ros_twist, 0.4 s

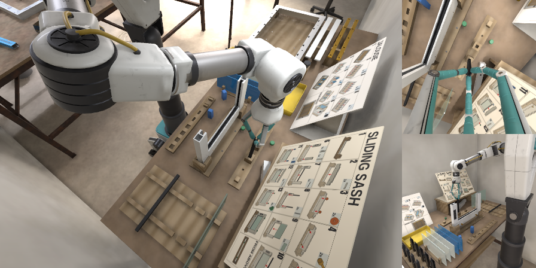R 575 -179 998, 0 1 -100, 100 -7 0, 10, tips 0 -11 199, 10 5 199, -11 5 199. Base. Camera 610 -532 1590, -31 40 -86, 86 51 -7

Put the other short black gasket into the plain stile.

twist: {linear: {x: -0.056, y: -0.069, z: 0.161}, angular: {x: 0.09, y: 0.08, z: 0.02}}
gripper: {position: 0.000}
thumb: {thumb_x: 0.000, thumb_y: 0.000, thumb_z: 0.000}
index: {index_x: 0.000, index_y: 0.000, index_z: 0.000}
middle: {middle_x: 0.000, middle_y: 0.000, middle_z: 0.000}
cmd_vel: {linear: {x: 0.000, y: 0.000}, angular: {z: 0.000}}
